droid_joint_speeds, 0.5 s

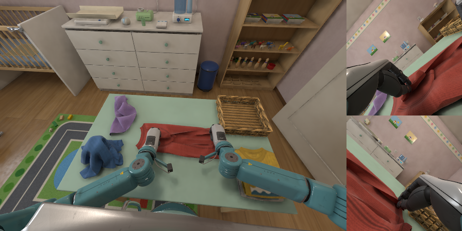R joints 34 40 -77 108 -33 -66 94, 482 -153 810, 50 0 -87, 87 0 50, 0, tips 15 39 125, 20 52 126, 4 50 125. L joints 10 25 -56 113 -45 -65 76, 434 105 819, 50 0 -87, -86 -6 -50, 0, tips 15 -38 125, 23 -50 125, 5 -50 125. Torso joints 326. Base. Camera 136 6 1375, 61 5 -79, 9 -100 0

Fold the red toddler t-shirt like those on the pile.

[-0.01, 0.01, 0.00, 0.04, 0.00, -0.03, -0.02, 0.72, -0.005, -0.070, 0.012, 0.003, 0.062, 0.008, 0.000, 0.044, 0.004, -0.02, 0.01, 0.00, 0.04, 0.00, -0.02, -0.01, 0.69, -0.004, 0.068, 0.013, 0.004, -0.066, 0.010, -0.002, -0.047, 0.005, 0.000, 0.000, 0.000, 0.000]
